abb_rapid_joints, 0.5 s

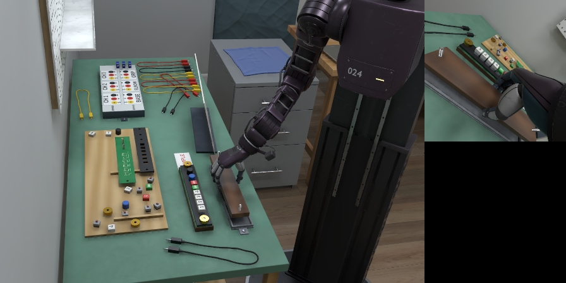R joints -39 15 2 122 -19 -62 61, 238 -282 48, 0 0 -100, 71 -70 0, 44, tips 12 9 104, 17 66 105, 3 66 106, -11 67 102, -24 61 92. Torso joints 775. Base. Camera 1223 226 896, -73 -42 -54, -54 84 7
MoveAbsJ [-38.7,15.5,1.7,122.2,-19.2,-62.2,61.3], vmax, fine, tool0;
g_MoveTo 44.3;
Set_thumb [11.7,9.3,104.5];
Set_index [17.3,65.9,105.1];
Set_middle [3.0,66.4,105.5];
Set_ring [-10.8,66.7,102.2];
Set_little [-23.6,61.4,91.9];
Set_torso [774.9];
Set_base [0.0,0.0,0.0];

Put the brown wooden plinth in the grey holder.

MoveAbsJ [-38.3,15.3,1.6,120.6,-19.4,-61.0,61.6], vmax, fine, tool0;
g_MoveTo 29.4;
Set_thumb [13.3,40.4,97.4];
Set_index [16.9,49.0,102.2];
Set_middle [3.4,56.5,103.4];
Set_ring [-10.5,61.9,101.6];
Set_little [-23.6,61.3,91.9];
Set_base [0.1,0.1,0.0];
